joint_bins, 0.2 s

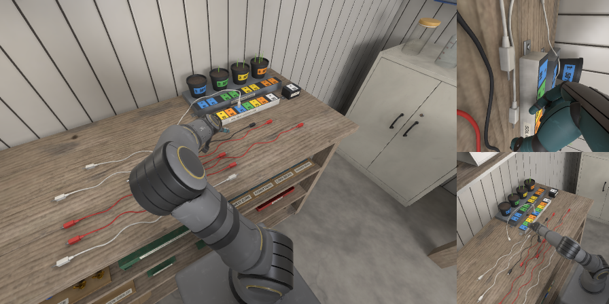R joints -48 38 -67 114 -2 1 -16, 538 -171 35, 5 -73 -68, 100 7 0, 26, tips 13 12 104, 13 65 105, 6 37 62. Torso joints 481. Base. Head -30 49. Camera 7 119 571, 57 -34 -75, -51 -86 0

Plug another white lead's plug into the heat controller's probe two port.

129 131 130 129 129 126 129 82 128 128 128 128 128 128 128 128 128 128 128 128 128 128 128
